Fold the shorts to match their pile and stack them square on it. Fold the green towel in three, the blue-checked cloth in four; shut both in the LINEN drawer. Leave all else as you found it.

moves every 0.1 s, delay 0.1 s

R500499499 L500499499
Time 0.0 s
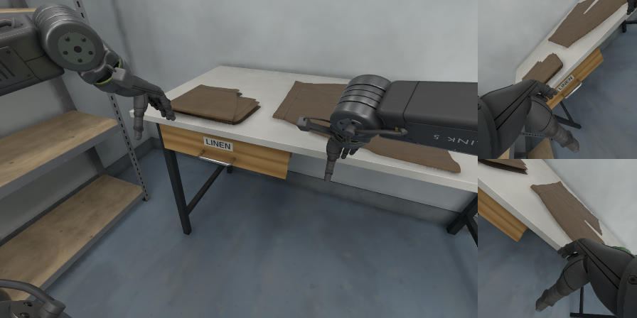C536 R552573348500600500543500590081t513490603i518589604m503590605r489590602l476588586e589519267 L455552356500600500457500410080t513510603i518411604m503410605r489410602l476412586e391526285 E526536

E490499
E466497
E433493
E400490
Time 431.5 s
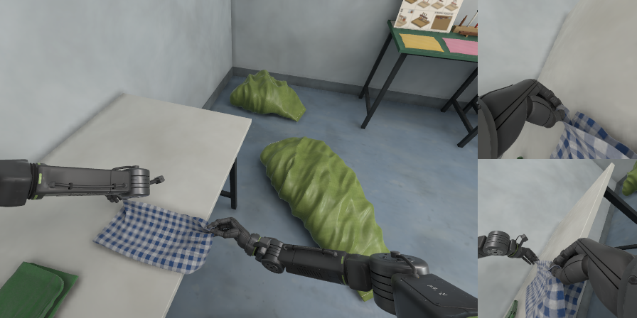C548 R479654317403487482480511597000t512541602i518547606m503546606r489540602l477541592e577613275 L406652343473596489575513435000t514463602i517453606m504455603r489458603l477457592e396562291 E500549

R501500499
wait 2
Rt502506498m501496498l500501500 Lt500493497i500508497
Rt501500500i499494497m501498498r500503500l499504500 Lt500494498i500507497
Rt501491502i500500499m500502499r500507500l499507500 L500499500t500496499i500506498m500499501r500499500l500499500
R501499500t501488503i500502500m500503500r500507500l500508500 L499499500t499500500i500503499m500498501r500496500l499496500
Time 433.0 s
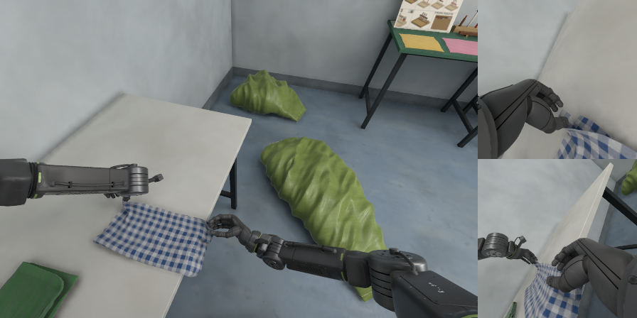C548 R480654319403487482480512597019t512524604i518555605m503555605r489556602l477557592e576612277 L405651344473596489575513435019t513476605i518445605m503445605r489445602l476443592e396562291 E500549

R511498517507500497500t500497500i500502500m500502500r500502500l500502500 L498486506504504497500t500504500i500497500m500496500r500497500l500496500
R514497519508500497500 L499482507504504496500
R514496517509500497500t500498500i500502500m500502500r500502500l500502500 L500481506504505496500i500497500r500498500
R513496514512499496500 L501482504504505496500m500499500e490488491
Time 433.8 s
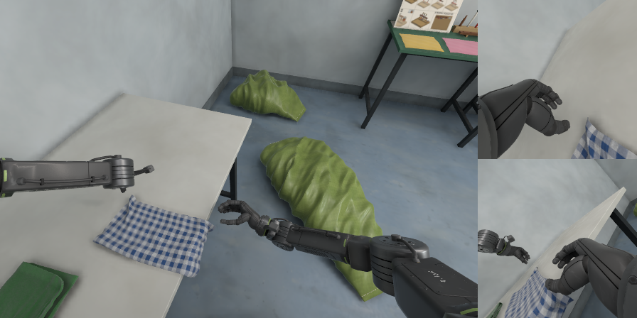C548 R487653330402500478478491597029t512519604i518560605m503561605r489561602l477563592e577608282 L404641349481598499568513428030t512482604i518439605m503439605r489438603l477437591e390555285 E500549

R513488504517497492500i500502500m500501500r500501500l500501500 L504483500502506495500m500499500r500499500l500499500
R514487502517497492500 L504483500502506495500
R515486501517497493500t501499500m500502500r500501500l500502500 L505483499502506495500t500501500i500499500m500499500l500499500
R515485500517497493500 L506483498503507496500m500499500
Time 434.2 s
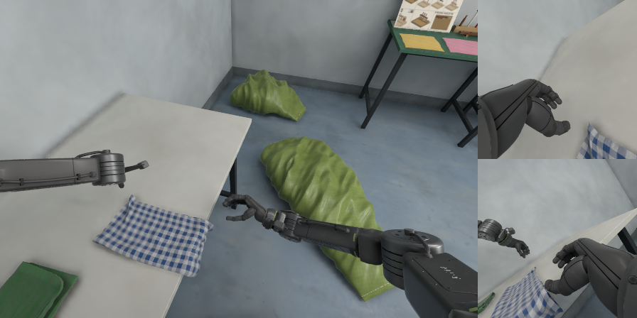C548 R492650331404514477474473593032t512517604i518562605m503562605r489562602l477564592e582605283 L406635349486599503564512424033t512483604i518438605m503438605r489437603l477436592e386552281 E500549

R514485499516497493500t500498500i500501500r500502500 L507483498503506496500t500501500m500499500r500499500l500499500
R513486497515497494500r500501500 L507485497502506497500
R510487497512498495500t500499500 L506488497502504497500
R508490497509498496500 L504491497501503497500
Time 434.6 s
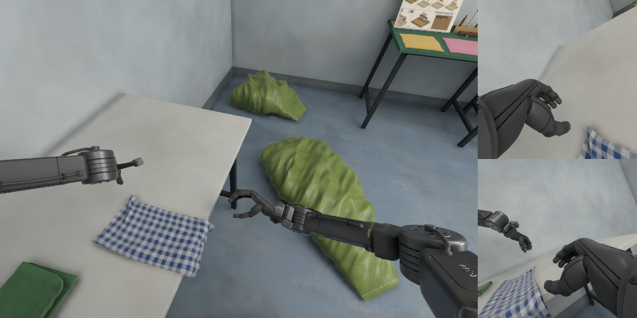C548 R497645332406527477468458585035t513515604i518563605m503563605r489564602l477565592e589600284 L408630349491599507558511420035t512484604i518437605m503437605r489436603l477435592e383551276 E500549

R506493497506499497500 L503494498501502498500
hold
hold
hold
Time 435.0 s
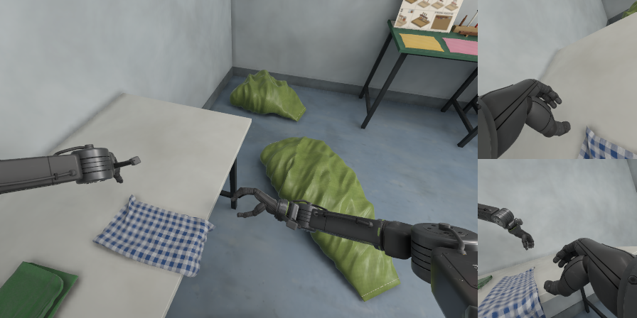C548 R499643331408532479465452580035t513515604i518563605m503563605r489564602l477565592e592598283 L409628349494599509556511418035t512484604i518437605m503437605r489436603l477435592e382550274 E500549

R501497501501500497500r500501500l500501500 L504499502500502500500t500501500i499499500l500499500
R503495504503499494500t500499500i500501500m500501500 L509499506500505500500m500499500r500499500
R506492507505499489500 L516499510500508500500i500499500
R509490510506499485500 L521499514500511500500
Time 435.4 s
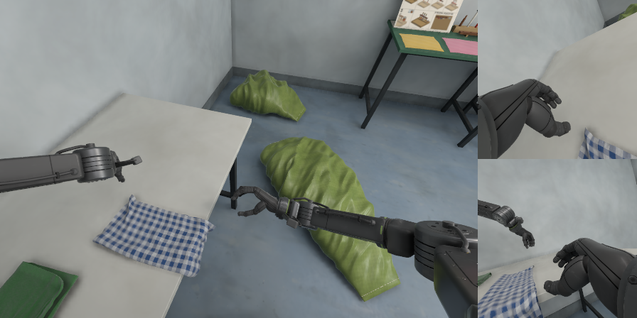C548 R499642332409537479462452579036t513515604i518564605m503564605r489564602l476566592e593597284 L411628350494599509553511416036t512485604i517436605m503436605r489436603l477434592e382550275 E500549

R510488511507499482500 L524499515499513500500
R510488511507498481500t500499500m500501500r500501500l500501500 L526499514499513500500t500501500i500499500m500499500l500499500
R509488511507498481500 L527499513500513500500
R510488511507499481500i500501500 L527499511500513500500r500499500
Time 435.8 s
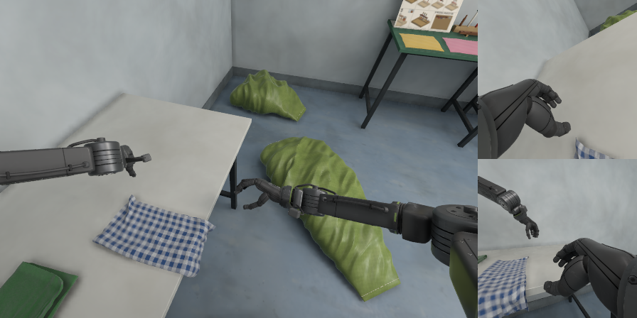C548 R503639336420557481451455574038t512514604i518564605m503565605r489565602l476566592e597589287 L419627356495600509540510409037t512485604i518436605m503435605r489435603l476434592e385550279 E500549

R510488511507499481500 L528499510500513499500
R510489511507499481500t500499500l500501500 L528499509500513499500t501501500
R510490512507498481500e500476512 L529499508500513499500e512497514
R510490512507498481500i500501500m500501500r500501500e496457519 L529499506500514500500i500499500m500499500r500499500l500499500e513496514
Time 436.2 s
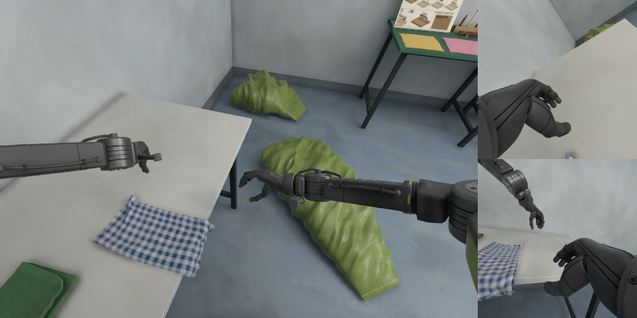C548 R506636340435575486440461570039t512514604i518565605m503565605r489565602l476567592e600577292 L428628360497600509525509404038t512486604i518435605m503435605r489435603l476433592e389550284 E500549

R511490513506500481500 L530499505500514500500t500501500
R512491512505503481500t500499500 L530499503499514500500
R513492512502507482500 L530500502498513500500
R512492512501510484500r500501500l500501500 L531499500498514500500t500501500i500499500r500499500l500499500
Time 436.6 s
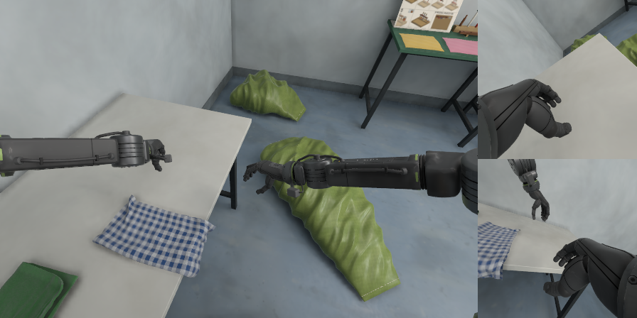C548 R511634345454588493433471568040t512513604i518566605m503566605r489566602l476568592e599563298 L439628362499600508509508401040t513487604i518434605m503434605r489434602l476432592e393549288 E500549

R513492512499513484500 L533499499498514500500
R513493512499514485500t500499500i499501500m500501500e489477509 L534500498498514500500t500501500m500499500e517496515
R513493512499514485500e480464512 L536501498497514500500
R514494512499513485500i500501500r500501500l501501500e476464513 L537501497497514500500t500501500i500499500m500499500r500499500l501499500
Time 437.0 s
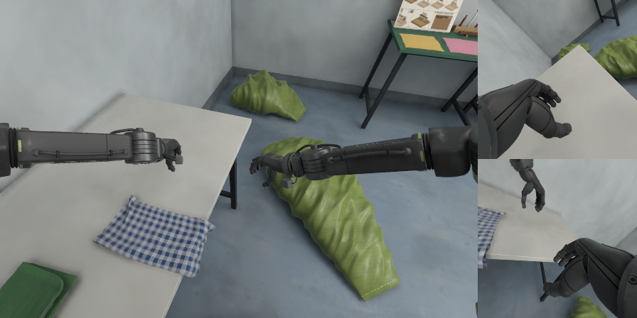C548 R516632350470595498440483578042t512512604i518566605m503566605r489567602l476568592e596552301 L450628362499600506492506400041t513488604i518434605m503434605r489433602l476432592e397549293 E500549

R514493513499513484500e472462513 L538501495497514500500
R514494513499513484500i500501500l500501500e477472509 L538501493498514500500l500499500
R513494512499513486500e480479507 L535500493498513500500
R512495510499511488500e485486505 L531500493498511500500
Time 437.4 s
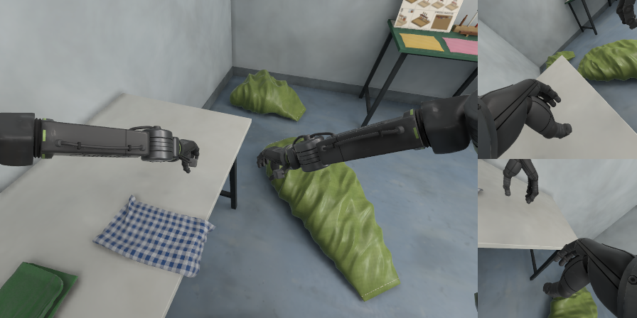C548 R521630355488599500451494587043t512512604i518567605m503567605r489568602l477569592e588540305 L464629360500600502475502403043t513488604i518433605m503433605r489432602l477431592e404547298 E500549

R509496507499508491500e489493504 L524500494498509500500
R507498505499506493500e492497503 L518500495499507500500
R504498502e495499502 L511500496
R502499500500502498500e498500501
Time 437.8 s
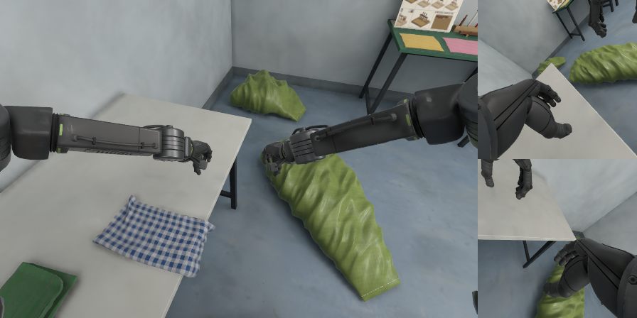C548 R525629358499600500460500592043t512512604i517567605m503567605r489568602l477570592e584537306 L472629359500600500465500406043t513488604i518433605m503433605r489432602l477430592e409546301 E500549

R500499499
hold
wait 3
L499500499
hold
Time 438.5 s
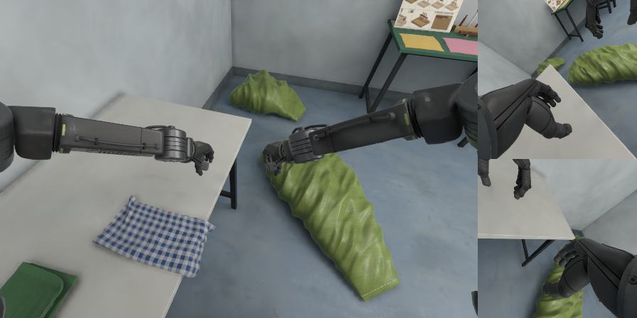C548 R525629358500600500461500592043t512512604i517567605m503567605r489568602l477570592e584537306 L473629359500600500464500407043t513488604i518433605m503433605r489432602l477430592e410546302 E500549

hold
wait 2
B501498504
B502495511
R500500499 B504492520
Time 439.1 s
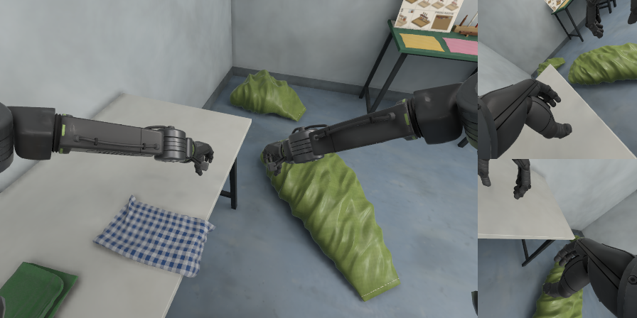C548 R525629358500600500461500592043t512512604i517567605m503567605r489568602l477570592e584537306 L472629359500600500464500407043t513488604i518433605m503433605r489432602l477430592e410546302 E500549

B506489529
B508486537
B510483544
R500499499 B511481551
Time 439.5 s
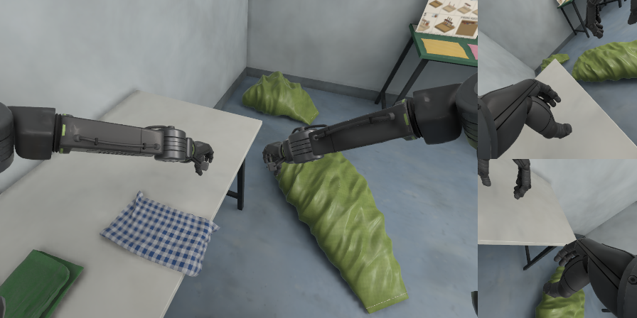C548 R525629359500600500461500592043t512512604i517567605m503567605r489568602l477570592e584537306 L472629359500600500464500407043t513488604i518433605m503433605r489432602l477430592e410546302 E500549

B513479557
B514476563
B516474569
B517472574
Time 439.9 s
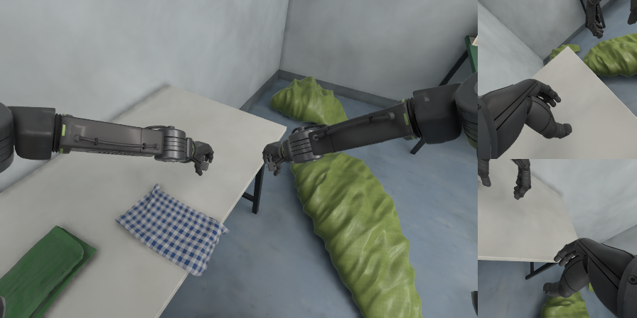C548 R525629359500600500461500592043t512512604i517567605m503567605r489568602l477570592e584537307 L472629359500600500464500407043t513488604i518433605m503433605r489432602l477430592e410546302 E500549

B518471577
B518470580
B519470582
B519469584
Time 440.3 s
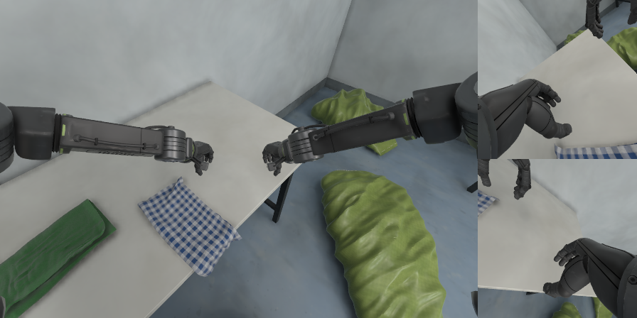C548 R525629359500600500461500592043t512512604i517567605m503567605r489568602l477570592e583537306 L472629359500600500464500407043t513488604i518433605m503433605r489432602l477430592e409546302 E500549

B520469584
B520469584
B519469582
B518470580
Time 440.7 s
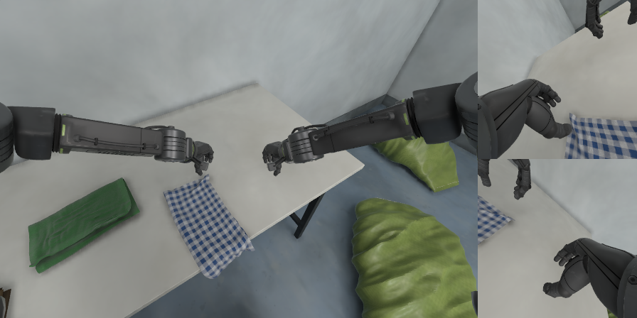C548 R525629359500600500461500592043t512512604i517567605m503567605r489568602l477570592e583537306 L472629359500600500464500407043t513488604i518433605m503433605r489432602l477430592e409546302 E500549

B518471577
B517472574
B515474569
B514476564
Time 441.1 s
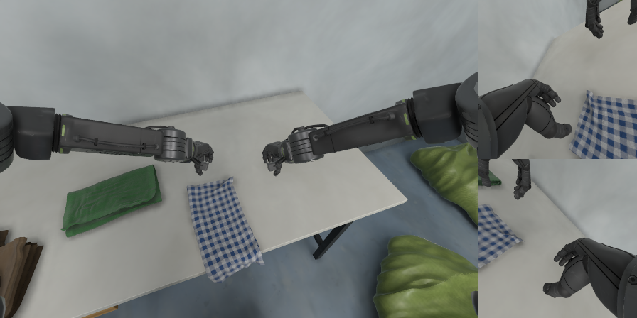C548 R525629358500600500461500592043t512512604i517567605m503567605r489568602l477570592e584537306 L472629359500600500464500407043t513488604i518433605m503433605r489432602l477430592e409546302 E500549

B513478558
B512481552
B510484544
B508486536
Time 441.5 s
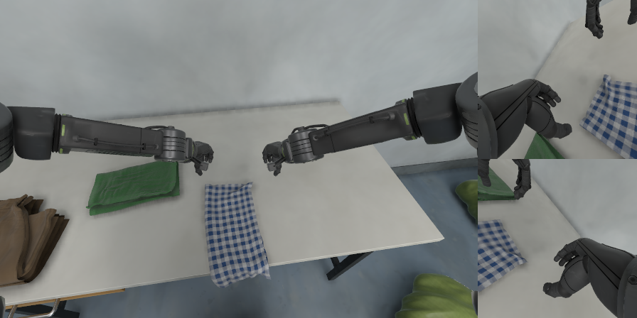C548 R524629358500600500461500592043t512512604i517567605m503567605r489568602l477570592e583537306 L472629359500600500464500407043t513488604i518433605m503433605r489432602l477430592e409546302 E500549

B506489529
B504492521
B502495512
hold
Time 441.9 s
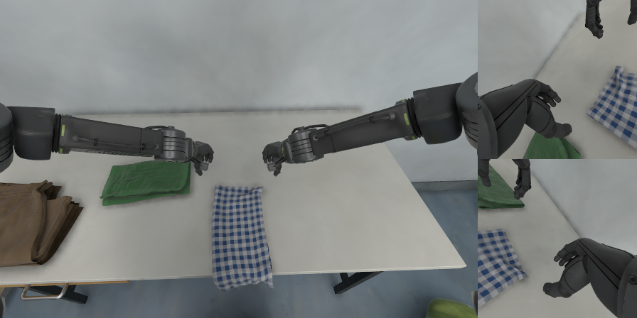C548 R525629358500600500461500592043t512512604i517567605m503567605r489568602l477570592e584537306 L472629359500600500464500407043t513488604i518433605m503433605r489432602l477430592e409546301 E500549

hold
hold
E500507
E500518
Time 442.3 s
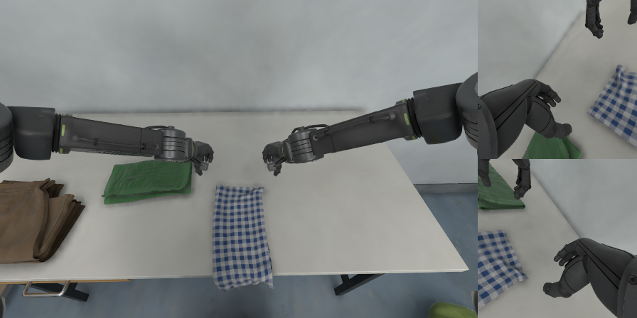C548 R525629358500600500461500592043t512512604i517567605m503567605r489568602l477570592e584537306 L472629359500600500464500407043t513488604i518433605m503433605r489432602l477430592e410546302 E500549

E500526
E500521
hold
hold
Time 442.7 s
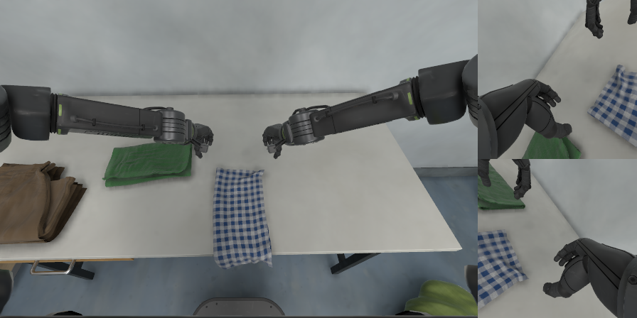C553 R525628360500600500461500592043t512512604i517567605m503567605r489568602l477570592e584536307 L472628360500600500464500407043t513488604i518433605m503433605r489432602l477430592e409545303 E500553

hold
hold
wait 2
R497502498 L503502499
R494506498e497510503 L507506499499501500500
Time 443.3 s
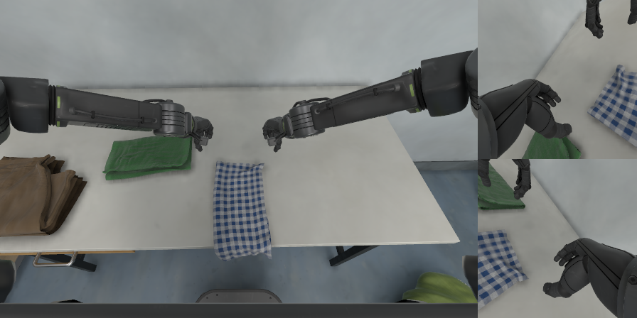C554 R524627360500600500461500592043t512512604i517567605m503567605r489568602l477570592e584535308 L472628360500600500464500407043t513488604i518433605m503433605r489432602l477430592e409545303 E500554

R490511498499499499500e495518505 L511510499
R487515498498499499500e493522506 L514514499498502501500
R485517498498499499500e492525506 L516517499
R486518498498500499500e493528505 L515518499498502501500
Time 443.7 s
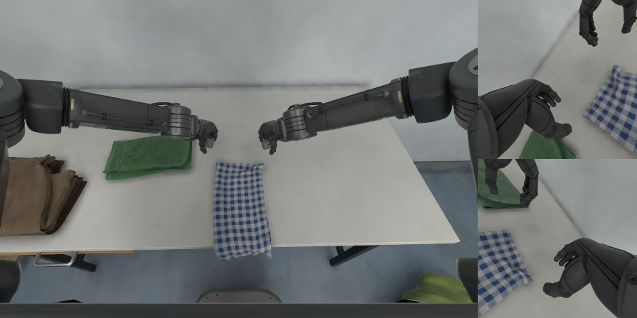C554 R521632360501600498460502592043t512512604i517567605m503567605r489568602l477570592e583540309 L476632360499600498463498407043t513488604i518433605m503433605r489432602l477430592e413546305 E500554

R487518498498499499500e495527504 L514518499
R489518498i500499500l500499500e493526503 L513518499498502501500l500501500
R489519498499499499500e491523503 L512518499498502501500
R490520498499499499500 L511519499498502501500
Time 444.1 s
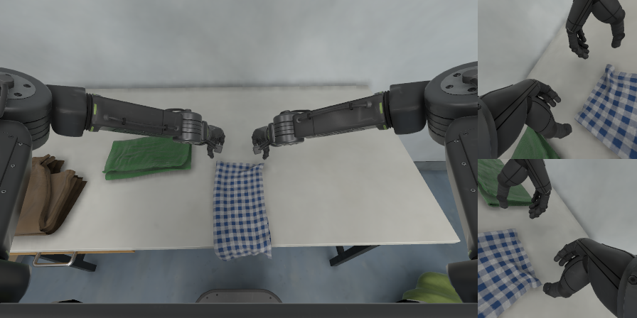C554 R516638359502600496460505591043t512512604i517567605m503567605r489568602l477569592e580549310 L481638360498600496461495408043t513488604i518433605m503433605r489432602l477431592e418550307 E500554

R491520499498499499500 L509519499499502501500e512517503
R493520499 L507520498499502500500e508522501
R493520499e489518502 L507520498499502500500e508522500
R495521499499499499500e493523499 L506520499499501501500
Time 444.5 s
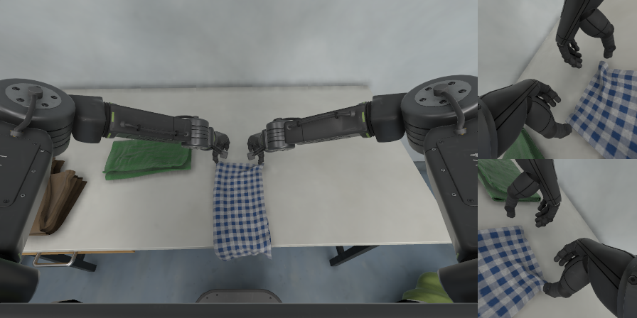C554 R513645359503600494459507591042t512512604i517566605m503567605r489568602l477569592e576555311 L484645360497600494458493409043t513488604i518433605m503433605r489432602l477431592e423556309 E500554

R495521499498499499500 L505521499499501501500
R496521499 L505521499498501501500
R497519499 L504520499
R497517498499500500500 L503517499
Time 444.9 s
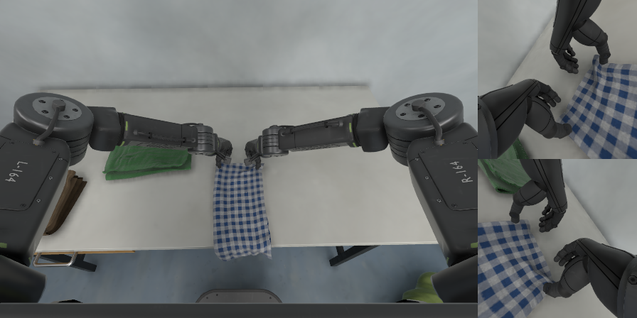C554 R512653359504600492458509590042t512512604i517566605m503567605r489568602l477569592e573562311 L486653360496600492457491410043t513488604i518433605m503433605r489432602l477431592e426562309 E500554

R498513498 L501513498
R499510499 L501509498500500500500
L500505499
R500502499500499500500
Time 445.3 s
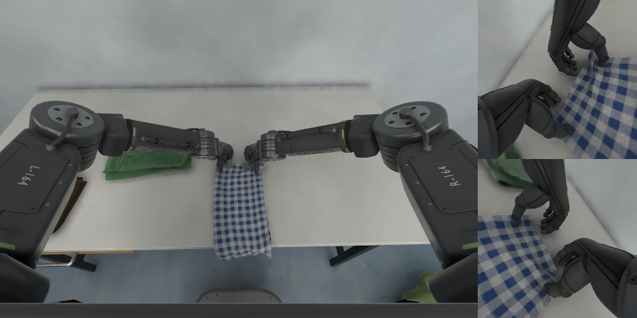C554 R511658359504599491458510590042t512512604i517566605m503567605r489568602l477569592e571566311 L487658360496600491457490410043t513488604i518433605m503433605r489432602l477431592e429566309 E500554

hold
Ri500501500
Rm501500500 Li500501500
Rt500502500i500498500m501498500r500498500l500498500 Lt500498500i500502500m500502500r500503500l500502500
R501501498t501506500i500497500 L500501498t500495500m500501500r500506500l500505500
R501501497501500500500t501512499i500494500m500497500r500496500l500497500 L499501497t501488499i500505500m500503500l500505500
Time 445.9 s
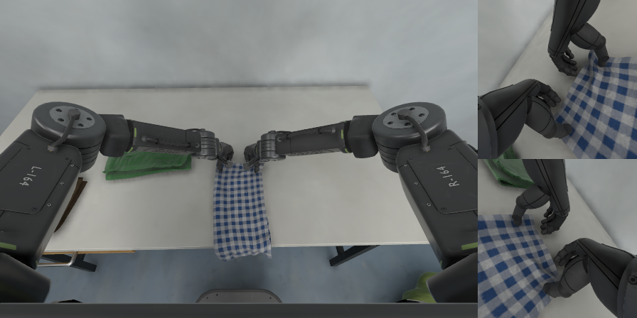C554 R511658359504599491457510590042t512512604i517566605m504566605r489567602l477568592e571566311 L486658361496600491457490410042t513488604i518433605m503434605r489433602l477432592e429566309 E500554

R501501496t501518497i500490499m500495499r500494500l500495500 L499501496501500500500t501482497i500509499m500505499r500504500l500504500
R502501496i500490499m500495499r500493500l500494500 L499501495t501485497i500510499m500506499r500504500l500504500
R502501496t501513496i500491498m500493499r500493500l500493500 L499501496t501487496i499510498m500507499r500505500l500505500
Rt501507498i500493499m500494499r500493500l500494500 L498500496499500500500t500493498i499506499r500506500l500505500
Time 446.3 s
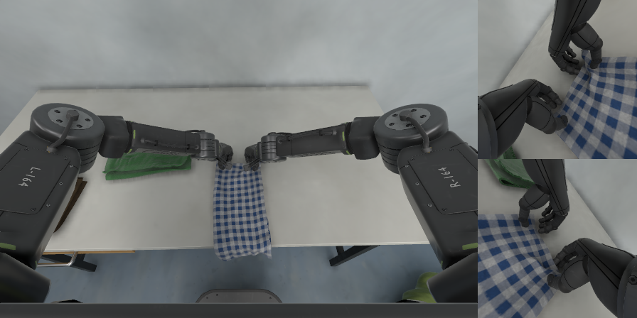C554 R511659358504600492457509590018t513528602i517557605m504561604r489561602l477563592e572567311 L486658360496600492457491410019t514472602i518441604m503439604r489439602l477438592e428567309 E500554

R501500496499500499500t500502500i500496500m500496500l500494500 Lt500497500i500504500m500504500r500505500l500505500
R501499496498500499500m500497500r500496500 L498499496498500501500t500499500i500503500m500503500r500504500l500504500
R501499496r500496500l500496500 Lt500497500i500504500m500504500r500503500l500504500
R501500497498500499500i500498500m500498500 L499500496498500501500t500496499i500504499r500503500
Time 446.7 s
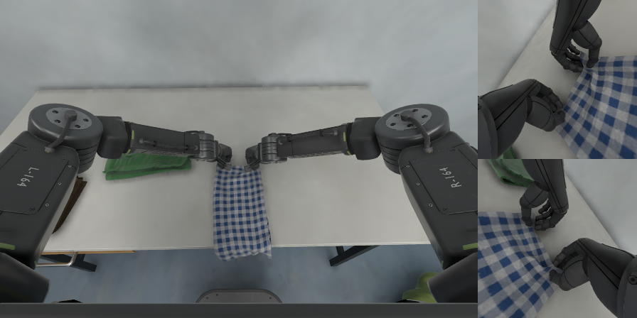C554 R512659357505599491457510590007t514534601i517552604m504555604r489554602l476555592e572567311 L486659359496599491457490410007t514466601i517447604m503444604r489446603l476444592e428567309 E500554

R501500497498500499500r500497500l500497500 L499500497498500501500m500503500r500503500l501503500
R501500496498500499500t500502500i500497499m500498500 L499500496498500501500t500496499i500504499m500503500r500503500l501503500
R502500496498500499500t500509497i500494498m500496499 L498500497498500502500
R502500496497500499500t501510497i500493498m500496499r500499500l501499500 L499500496497500502500t500494498i500506499m500503499r500502500l500502500
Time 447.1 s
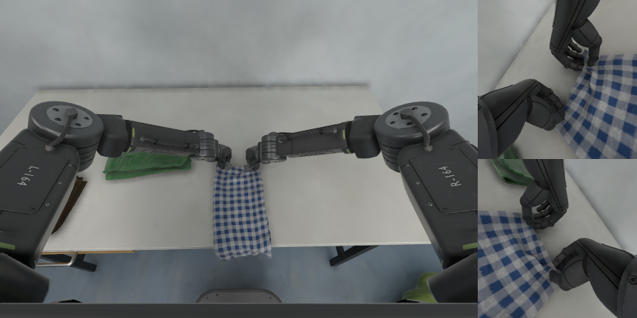C554 R512659357506599488457513590006t514533601i517551604m504553604r489550602l476552592e572566311 L486659358495599489457487411003t514464601i517449604m503448604r489449603l477448592e428566309 E500554

R502500497497500499500t500509496m500496499r500498500 L498500497497500502500t500492497i500507498m500504499r500502500l500502500
R501500497497500498500t500508497i499492498l500498500 L498500497497500501500t500491497i500508498m500504499
R501500497497500498500t500509497m500496500r500498500l500498500 L499499497497500501500m500503499r500502500l500502500
R501500497497500498500l500498500 L500499497497500502500t501494497i499506498m500503499r500502500l500502500
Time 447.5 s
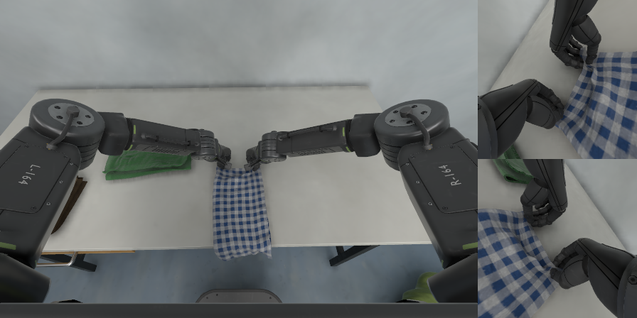C554 R513659356507599485457516589000t514537601i518550604m504550604r489549602l477551592e571565311 L485659357493599485457483411000t514459600i518452603m503451603r489452603l477450592e429565309 E500554

R501500496497500499500t501510496i500491497m500496499r500498500l500498500 L500499497497500502500t501493498i499507498r500503500l500502500e502503500
R501500496496500499500i500490497m500496499r500498500l500498500 L500499497497500502500t501494497m500502500e499505498
R501500496496500498500t501511496 L499499496497500501500t501493497i500508497l500501500e501504500
R501500497497500498500t501511495m500495498r500498500l500499500 L498500496497500501500i500509497m500502500r500501499l500502500e502501500
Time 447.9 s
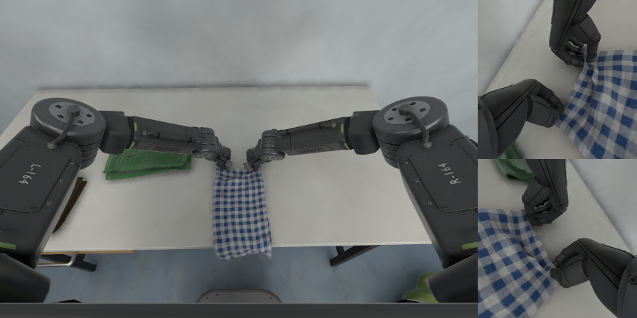C554 R513658355509598481458521588000t514537601i517550605m504549605r489547602l477548592e570564312 L485658357491598481458479412000t513458600i517452604m503454603r489454603l477452592e429565310 E500554

R500500497498500499500i500489496l500499500 L499500497498500501500e502501500
Rt501512495l500499500 Lt501493497m500502500r500501500e502501500
Lt502492497r500501500l500501500
Lt500506504i500502501m500501502r500504500l500505500
